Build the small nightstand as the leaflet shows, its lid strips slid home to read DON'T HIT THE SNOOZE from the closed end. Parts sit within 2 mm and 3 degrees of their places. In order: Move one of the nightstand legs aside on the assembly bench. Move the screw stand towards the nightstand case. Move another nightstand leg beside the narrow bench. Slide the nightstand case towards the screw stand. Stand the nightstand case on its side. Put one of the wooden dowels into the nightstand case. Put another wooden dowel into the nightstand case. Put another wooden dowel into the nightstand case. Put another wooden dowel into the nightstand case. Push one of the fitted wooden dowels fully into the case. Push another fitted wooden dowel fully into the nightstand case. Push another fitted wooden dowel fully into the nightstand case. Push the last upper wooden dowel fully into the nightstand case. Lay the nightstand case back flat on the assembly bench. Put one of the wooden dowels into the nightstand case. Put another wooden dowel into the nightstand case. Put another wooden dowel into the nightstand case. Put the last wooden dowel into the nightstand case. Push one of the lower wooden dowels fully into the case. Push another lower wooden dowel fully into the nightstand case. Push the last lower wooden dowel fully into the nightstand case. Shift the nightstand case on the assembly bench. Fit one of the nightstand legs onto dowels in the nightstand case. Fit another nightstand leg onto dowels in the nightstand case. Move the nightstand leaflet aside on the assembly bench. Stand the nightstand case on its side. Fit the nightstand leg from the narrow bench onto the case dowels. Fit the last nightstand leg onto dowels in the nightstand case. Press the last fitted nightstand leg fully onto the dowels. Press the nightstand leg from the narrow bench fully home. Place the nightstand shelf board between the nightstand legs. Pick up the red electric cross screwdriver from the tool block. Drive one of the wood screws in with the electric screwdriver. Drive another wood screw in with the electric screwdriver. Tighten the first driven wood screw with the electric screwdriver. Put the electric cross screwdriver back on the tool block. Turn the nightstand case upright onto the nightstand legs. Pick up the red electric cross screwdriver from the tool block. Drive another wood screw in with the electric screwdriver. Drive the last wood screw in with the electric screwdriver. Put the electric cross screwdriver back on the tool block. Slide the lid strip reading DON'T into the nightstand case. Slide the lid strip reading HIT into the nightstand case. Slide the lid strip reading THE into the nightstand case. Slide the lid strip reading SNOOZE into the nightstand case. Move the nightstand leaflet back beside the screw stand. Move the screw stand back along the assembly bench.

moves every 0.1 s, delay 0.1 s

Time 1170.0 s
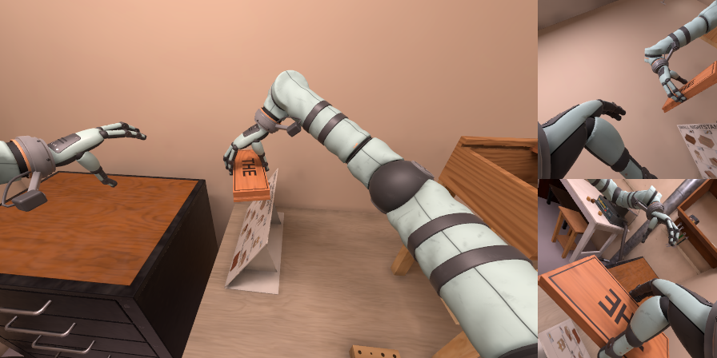C534 R486570364500600501401500486074t513491604i517578606m504578606e553551318 L427553346533575558458567438081t513515600i518406601m503406603e368564248 E490530

R501477499e491477495 L501477499e503479501
R501478499e491477495 L502478499e503480501
R502478499e492476496 L502478500e503479501
R502478499e492476496 L501478500e502478501
R502477499500500500500e492476496 L501477499e502478501
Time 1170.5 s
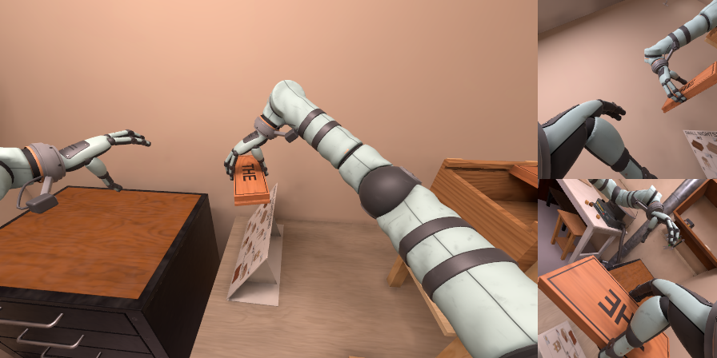C532 R485571369500600501401500486074t512491604i517578606m504578606e549551319 L427554350533575558458567438081t513515600i518406601m503406603e369565252 E490530

R502478498e493478497 L502478498e502480501
R501478498e493478497 L502479499e502480502
R501480498500500500500e493479497 L501480499e502481502
R502479499e493479497 L501480499e502481501
R502480499e494480498 L501480499e502480501
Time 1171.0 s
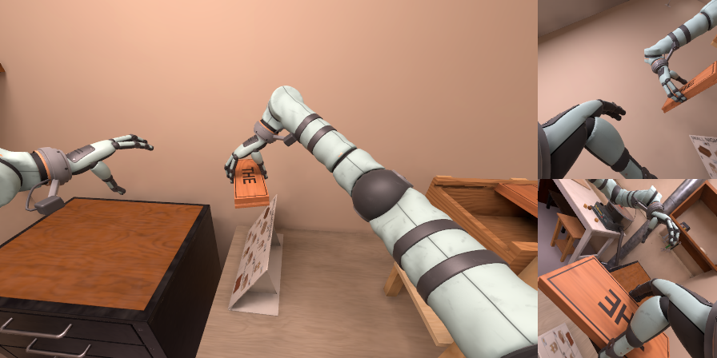C531 R485572371500600500401500486074t512491604i517578606m504578606e545551320 L426555353533575558458567438081t513515600i518406601m503406603e369564254 E490530

R501484498t500524503e496484498 L502485499499500500500e501482501
R502490498e496490499 L502490499e501489501
Re496497499 Le501497502
hold
hold
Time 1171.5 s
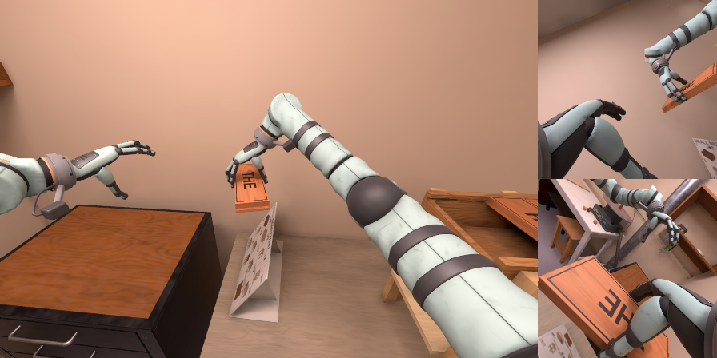C531 R485575372500600500401501486074t512491604i517578606m504578605e544555320 L426558354533575557458566437081t513515600i518406601m503406603e369567254 E490530

R501495498500500500500
hold
Rt501524503
B498495499
B495487498
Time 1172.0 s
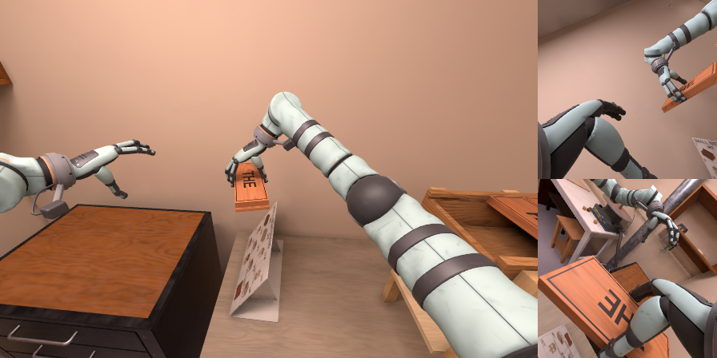C531 R485574372501600500401501486074t512491604i517578606m504578605e544554320 L426558353533575557458566437081t513515600i518406601m503406603e369566254 E490530

B491478497
B487469496
B484461495
B481454494
B478448493
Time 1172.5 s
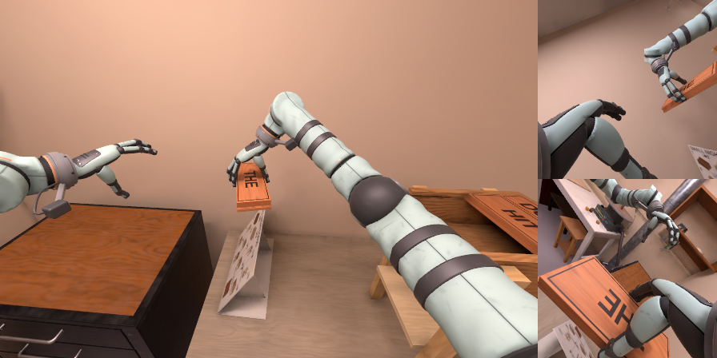C531 R486574372501600500401501486074t512491604i517578606m504578605e548554320 L427558353534575557458566437081t513515600i518406601m503406603e371566254 E490530

B476444492
B475441491
B475438491
B474438491
B474439492
